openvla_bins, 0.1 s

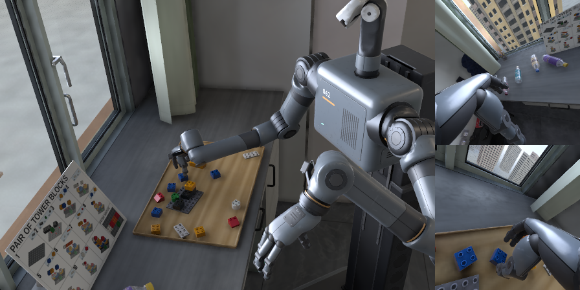R -144 96 1942, 6 82 57, -45 -49 75, 48, tips 16 14 123, 26 79 125, 6 79 124, -13 41 66. L 145 238 1065, 7 81 58, 91 -29 31, 96, tips 17 13 122, 29 -106 123, 6 -107 125, -18 -107 121. Base. Camera 1240, -7 -82 -58

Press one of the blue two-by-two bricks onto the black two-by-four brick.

128 128 128 128 128 128 129 128 128 128 128 128 128 128 128 128 128 128 128 128 128 128 128 128 128 255 128 128 128 128 128 128 128 128 128 128 128 128 128 128 128
